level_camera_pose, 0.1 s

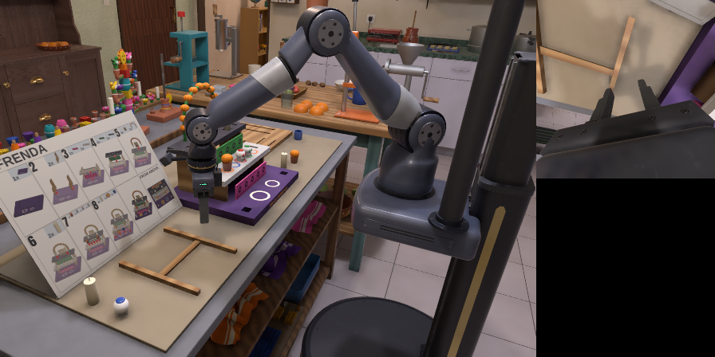R -140 514 851, 0 100 0, -19 0 98, 46. Base. Camera 595, 2 44 90, 100 -4 0
R465629463500600500481500598046 B500500500

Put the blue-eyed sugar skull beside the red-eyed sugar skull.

B500541500
